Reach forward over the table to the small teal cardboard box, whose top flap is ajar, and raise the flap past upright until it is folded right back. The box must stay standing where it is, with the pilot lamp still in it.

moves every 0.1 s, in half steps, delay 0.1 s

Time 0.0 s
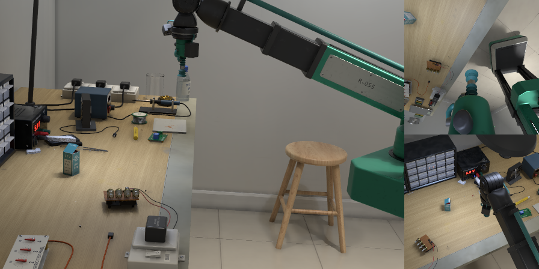C517 R493586664500600500571500571040e517546663

hold
R490504499
R475510498
R456520498
R441528495
R426536495
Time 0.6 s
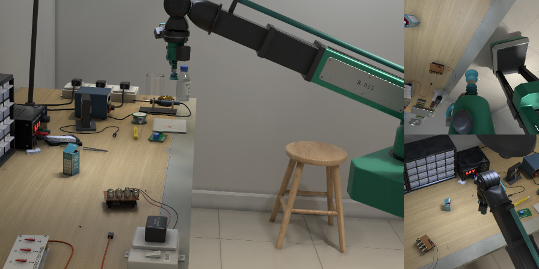C517 R485590663500600500571500571040e509550663

R413544495
R408548493
R408550493
R409554494
R409558494
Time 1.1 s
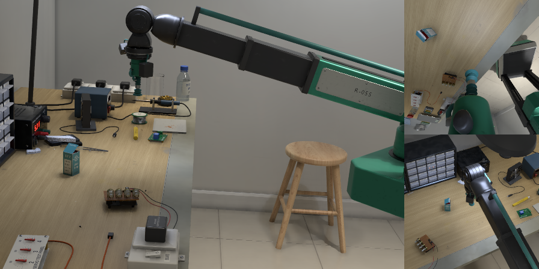C517 R461603662500600500571500571040e485560662

R412560493
R414564493
R422564496
R430562496
R442556498
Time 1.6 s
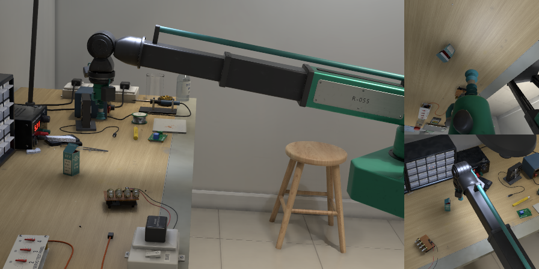C517 R439620660500600500571500571040e463575660

R454548498
R469532498
R482522498
R490512499
R494506500
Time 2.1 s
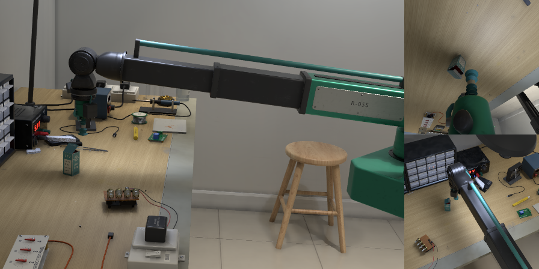C517 R430629659500600500571500571040e455583660

hold
hold
R500500500
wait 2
R500502500
R499514497
R496526494
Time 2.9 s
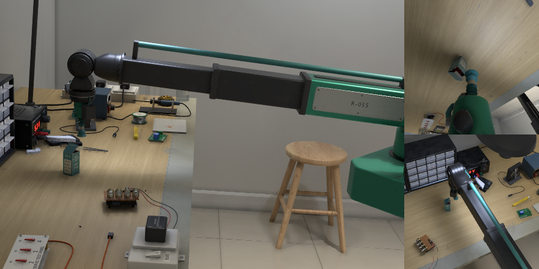C517 R430631659500600500571500571040e455584659

R494530492
R495526490
R495516488
R494506486
R494500487
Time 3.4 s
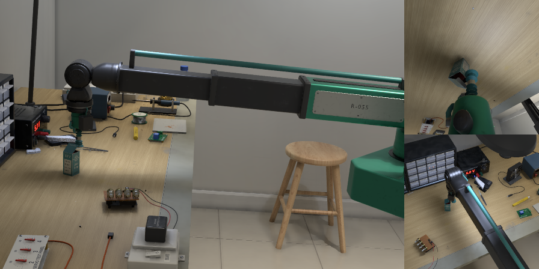C517 R428636656500600500571500571040e453589657

R495498490
R496494492
R497490495
R497488495
R498486493
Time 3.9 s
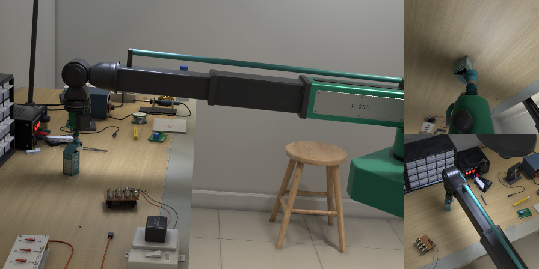C517 R427634654500600500571500571040e452587655

R495486488
R494486486
R491490482
R489494482
R490498480
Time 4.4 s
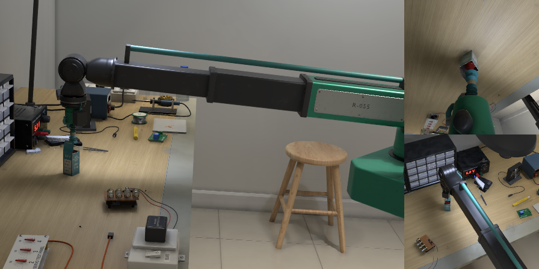C517 R425631650500600500571500571040e450585651

R490502480
R490506480
R491510482
R494512486
R495514490
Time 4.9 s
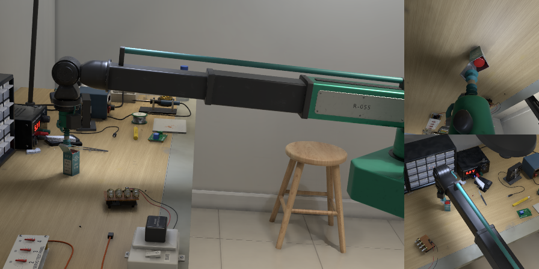C517 R423633645500600500571500571040e448586647

R496512492
R497508495
hold
R500502500
hold
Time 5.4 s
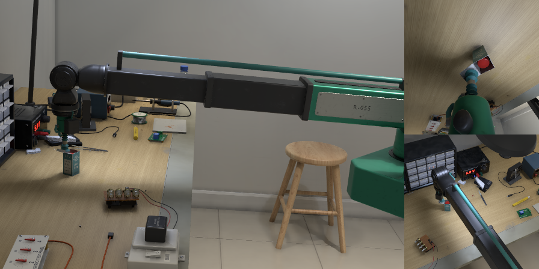C517 R422635644500600500571500571040e447588646

hold
R503486503
R504470506
R510454507
R517446507
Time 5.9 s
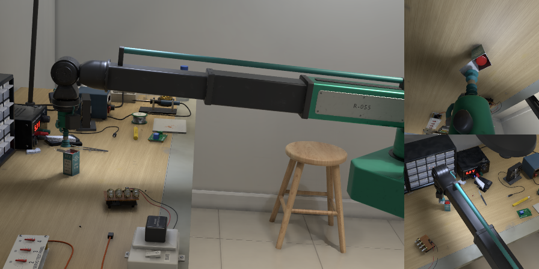C517 R423630645500600500571500571040e448583646

R526440504
R534440500
R535446497
R531458495
R522474497
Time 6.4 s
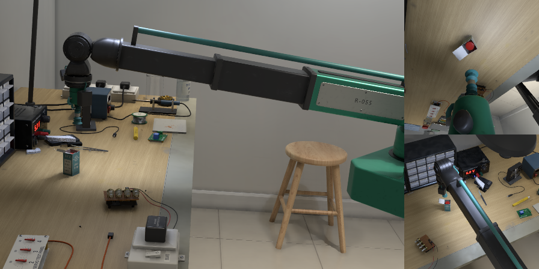C517 R431615645500600500571500571040e456570647

R515482499
R509490499
hold
hold
hold
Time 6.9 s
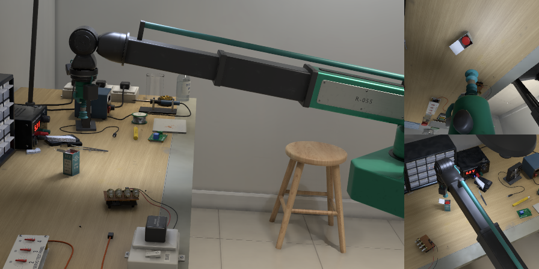C517 R434613644500600500571500571040e458568646

hold
hold
hold
hold
hold
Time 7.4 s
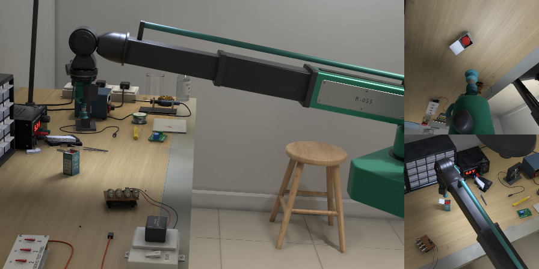C517 R434613644500600500571500571040e458568646

hold
hold
hold
hold
hold
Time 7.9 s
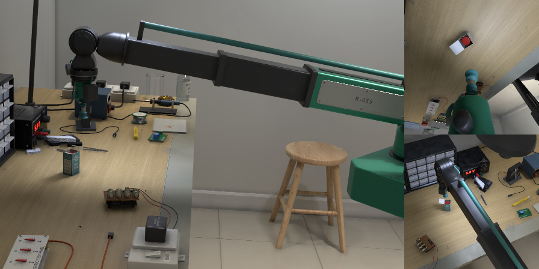C517 R434613644500600500571500571040e458568646

done
